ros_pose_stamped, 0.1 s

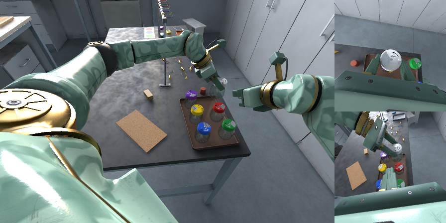R 550 203 245, 31 73 -61, 92 -39 0, 0. L 630 313 185, 48 -43 -76, -67 -75 0, 51. Camera 117 60 582, 46 51 -73, 74 -67 0
right_pose: {position: {x: 0.5496, y: 0.2035, z: 0.2450}, orientation: {x: -0.749, y: -0.494, z: -0.368, w: 0.242}}
right_gripper: {position: 0.0000}
left_pose: {position: {x: 0.6297, y: 0.3131, z: 0.1851}, orientation: {x: 0.877, y: -0.334, z: 0.323, w: 0.123}}
left_gripper: {position: 0.0511}

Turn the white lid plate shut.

right_pose: {position: {x: 0.5472, y: 0.1912, z: 0.2529}, orientation: {x: -0.749, y: -0.494, z: -0.368, w: 0.242}}
left_pose: {position: {x: 0.6557, y: 0.3394, z: 0.1641}, orientation: {x: 0.894, y: -0.281, z: 0.335, w: 0.101}}
left_gripper: {position: 0.0392}
